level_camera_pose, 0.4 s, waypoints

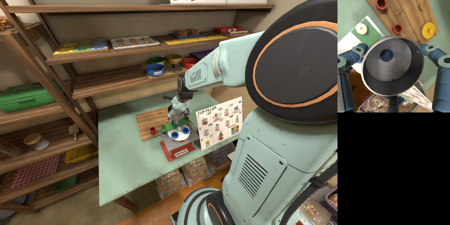R 46 461 479, -13 94 33, 70 -15 70, 97, tips 0 -60 147, 48 27 147, -48 27 147. Base. Head -24 44. Camera 1576, 0 70 72, 100 0 0
R512615370487594533570485570097t500500500i500500500m500500500 B500500500 E500500

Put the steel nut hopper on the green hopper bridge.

R511617370487594532570486570083t500514500i483491499m517489498 E501500
